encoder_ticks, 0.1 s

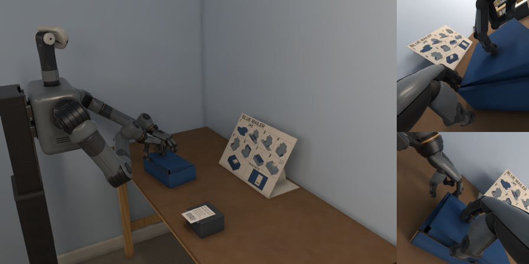R joints 26 11 -64 97 -12 -80 67, 497 90 903, 11 0 -99, 99 11 11, 60, tips 16 8 124, 27 83 125, 6 85 124, -13 41 64. L joints 36 57 -67 71 -37 26 97, 603 187 856, 11 -24 -96, -63 73 -26, 54, tips 16 -11 124, 27 -81 125, 6 -83 125, -13 -40 67. Torso joints 742. Base. Camera -122 -1599 1759, 42 82 -38, 89 -46 -2
2344,2170,1323,3154,1911,1136,2814,60,16,8,124,27,83,125,6,85,124,-13,41,64,2463,2691,1290,2853,1630,2343,3149,54,16,-11,124,27,-81,125,6,-83,125,-13,-40,67,742,0,0,2048

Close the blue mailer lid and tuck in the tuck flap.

2367,2177,1318,3145,1970,1122,2818,61,16,7,124,27,84,125,6,85,125,-13,41,64,2464,2692,1289,2855,1629,2343,3151,54,17,-11,124,27,-81,125,6,-83,125,-13,-41,67,741,0,0,2048
